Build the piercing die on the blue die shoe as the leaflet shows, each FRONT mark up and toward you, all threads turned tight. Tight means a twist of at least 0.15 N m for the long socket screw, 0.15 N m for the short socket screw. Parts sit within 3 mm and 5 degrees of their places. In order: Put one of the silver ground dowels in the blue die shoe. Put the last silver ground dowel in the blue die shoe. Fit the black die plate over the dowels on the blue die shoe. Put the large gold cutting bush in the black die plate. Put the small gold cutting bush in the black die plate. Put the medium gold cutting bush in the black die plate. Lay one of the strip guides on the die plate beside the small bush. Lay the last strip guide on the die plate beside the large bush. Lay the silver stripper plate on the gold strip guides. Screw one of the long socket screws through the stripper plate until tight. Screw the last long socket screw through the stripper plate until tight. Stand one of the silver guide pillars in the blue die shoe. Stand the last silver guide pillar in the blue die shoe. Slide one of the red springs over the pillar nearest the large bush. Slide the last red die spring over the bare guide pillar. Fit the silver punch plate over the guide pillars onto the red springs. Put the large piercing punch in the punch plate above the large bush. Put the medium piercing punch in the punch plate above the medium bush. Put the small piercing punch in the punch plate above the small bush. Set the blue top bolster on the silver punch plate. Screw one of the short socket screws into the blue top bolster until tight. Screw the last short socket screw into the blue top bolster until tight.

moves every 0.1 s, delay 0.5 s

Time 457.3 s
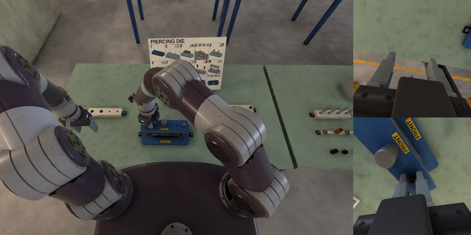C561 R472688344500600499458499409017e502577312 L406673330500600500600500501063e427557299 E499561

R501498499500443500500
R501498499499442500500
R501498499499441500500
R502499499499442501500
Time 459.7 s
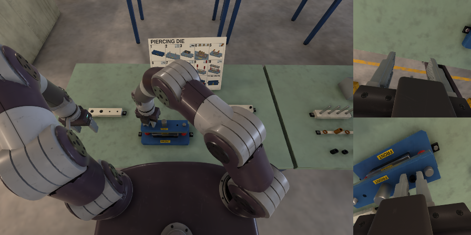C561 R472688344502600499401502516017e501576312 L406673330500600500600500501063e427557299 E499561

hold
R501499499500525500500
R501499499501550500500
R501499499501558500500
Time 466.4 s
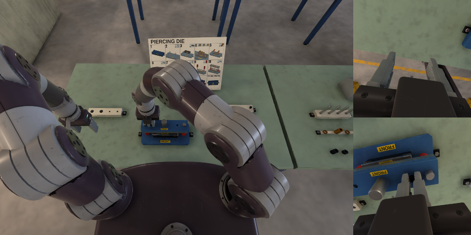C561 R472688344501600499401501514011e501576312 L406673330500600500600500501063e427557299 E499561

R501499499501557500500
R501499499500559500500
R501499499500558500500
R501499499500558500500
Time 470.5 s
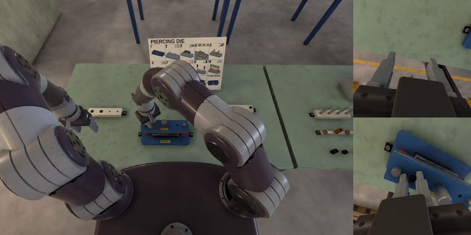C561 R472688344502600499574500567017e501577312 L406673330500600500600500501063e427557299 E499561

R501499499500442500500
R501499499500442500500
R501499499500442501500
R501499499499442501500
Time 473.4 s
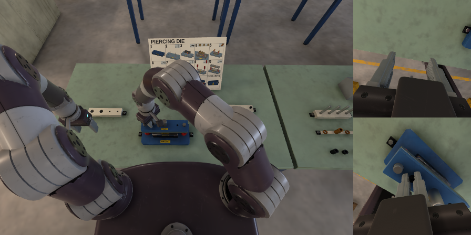C561 R472688344501600499572500569010e502577312 L406673330500600500600500501063e428556299 E499561

R501499498500558500500
R501499498500557500500
R501499499501558500500
R501499499501558500500
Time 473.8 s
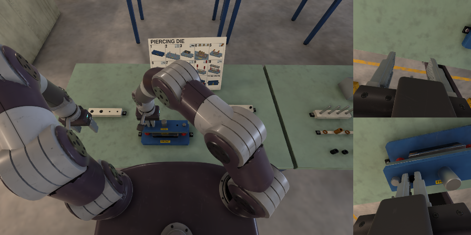C561 R472688344501600499599499487010e501577312 L406673330500600500600500501063e427556299 E499561

R501499499501557500500
R501499499501553500510
R501499499501534500507
hold
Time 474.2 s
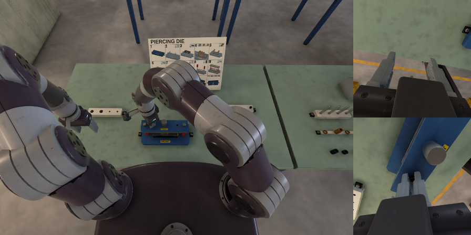C561 R472688344502600499551498414010e501577312 L406673330500600500600500501063e427556299 E499561

hold
R501499499500500500500
hold
hold
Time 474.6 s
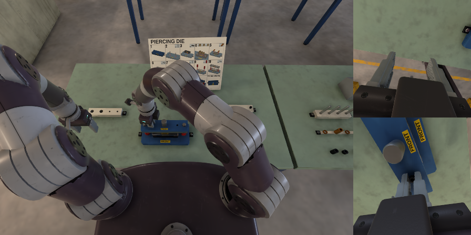C561 R472688344501600499468499405021e501577312 L406673330500600500600500501063e427557299 E499561

R501500499500475500500
R501500499500450500500
R501499499499442501500
R501499499499442501500
R501499499500442500500
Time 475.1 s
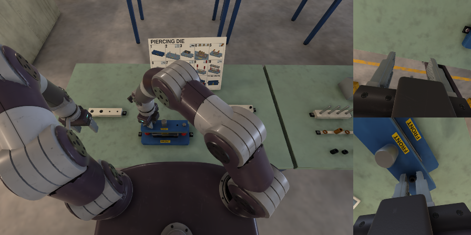C561 R472688344502600499458500409017e501577312 L406673330500600500600500501063e427557299 E499561

R501499499500441500500
R501499499499442500500
R501499499499443500500
R501499499499442500500
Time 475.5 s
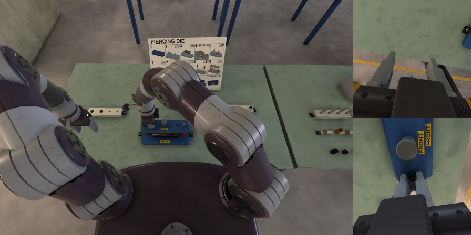C561 R472688344501600499517499401017e501577312 L406673330500600500600500501063e427557299 E499561

R501499499499441500500
R501499499499442501500
R501499499499442501500
R501499499500442500500
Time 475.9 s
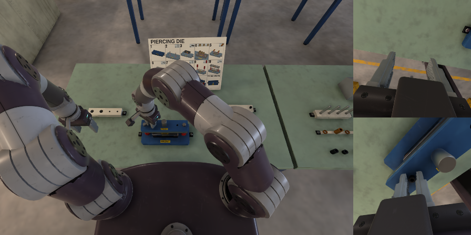C561 R472688344502600499588498452017e501577312 L406673330500600500600500501063e427557299 E499561

R501499499500443500500
R501499499500443500500
R501499499500442500500
R501499499499442500500
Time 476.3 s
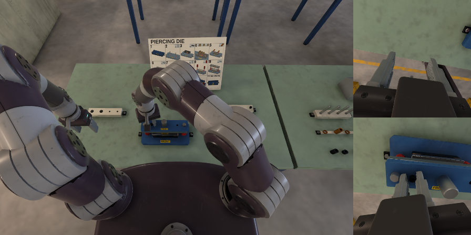C561 R472688344501600499592499539017e501577312 L406673330500600500600500501063e427557299 E499561

R501499499499442500500
R501499499500443501500
R501500499500442501500
R502499499500442500500
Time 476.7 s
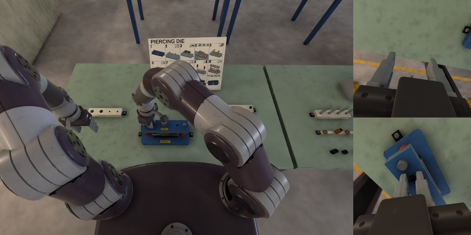C561 R472688344501600499527500596017e501577312 L406673330500600500600500501063e427557299 E499561

R501499499500442500500
R501499499499441500500
R501499499499446500482
R501499499500468501500
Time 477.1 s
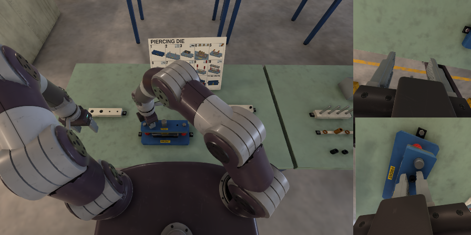C561 R472688344501600499442502581017e501577312 L406673330500600500600500501063e427557299 E499561

R501499499500490501500
R501499499500498500500
hold
hold
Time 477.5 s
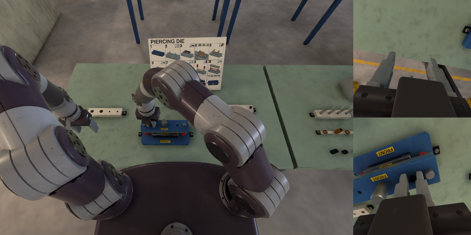C561 R472688344502600499400502504017e501577312 L406673330500600500600500501063e427557299 E499561

R501499499501525500500
R501499499501550500500
R501499499501556500500
R501499499500557500500
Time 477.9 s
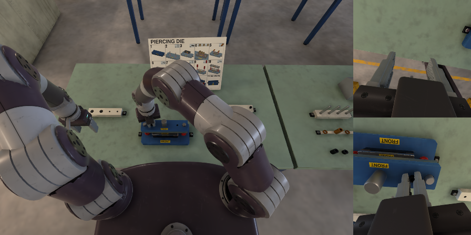C561 R472688344501600499403501475011e501577312 L406673330500600500600500501063e427557299 E499561

R501499499500557500500
R501499499501558500500
R501499499501557499500
R501499499500556500500
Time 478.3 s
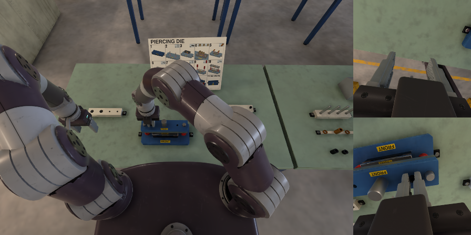C561 R472688344501600499401501512011e501577312 L406673330500600500600500501063e427557299 E499561

R501499499500557500500
R501499499501558500500
R501499499501557500500
R501499499500557500500
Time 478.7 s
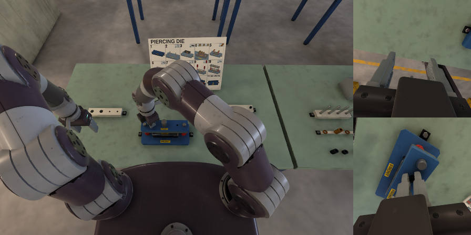C561 R472688344501600499447501585011e501577312 L406673330500600500600500501063e427557299 E499561

R501499499500557500500
R501499499501557500500
R501499499501557500500
R501499499501557500500
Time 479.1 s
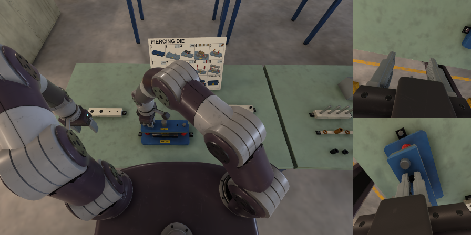C561 R472688344501600499532500595011e501577312 L406673330500600500600500501063e427557299 E499561

R501499499501557500500
R501499499501558500500
R501499499501557500500
R501499499501558500500
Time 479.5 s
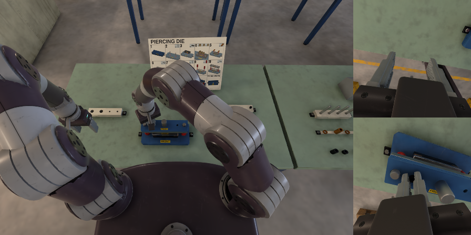C561 R472688344501600499594499535011e501577312 L406673330500600500600500501063e427557299 E499561

R501499499501556500500
R501499499501554500500
R501499499501533500500
R501499499500511500500
